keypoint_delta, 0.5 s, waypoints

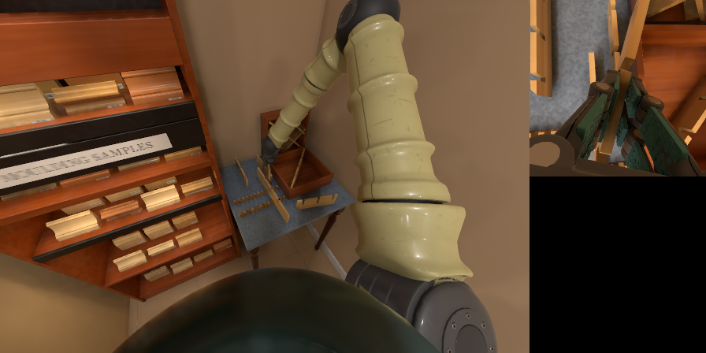R 18 667 756, -5 87 50, 99 0 10, 10. Base. Head -25 46. Camera 1689, 0 72 69, 100 0 0

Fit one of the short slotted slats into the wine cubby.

R575521575565495511544495492 B500500500
